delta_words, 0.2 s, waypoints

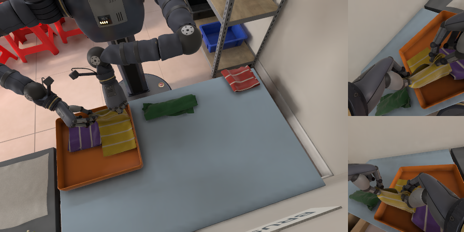R -351 725 370, 74 62 26, 29 6 -96, 0, tips 16 40 123, 24 53 125, 6 52 124, -10 43 56, -22 42 51. L -251 717 399, 4 100 8, -29 -7 96, 0, tips 16 -36 126, 24 -49 125, 5 -47 125, -10 -43 56, -22 -42 51. Base. Camera 847, -3 89 45, 100 3 0

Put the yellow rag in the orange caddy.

R right 3 down 7 near 16 tipaway 1 open 1t500510496i499495498m500497498r500500500l501499501 L right 6 down 8 near 16 tipaway 1 tipleft 1t500479493i497509497m500508496r500500500l501501500 B500500500
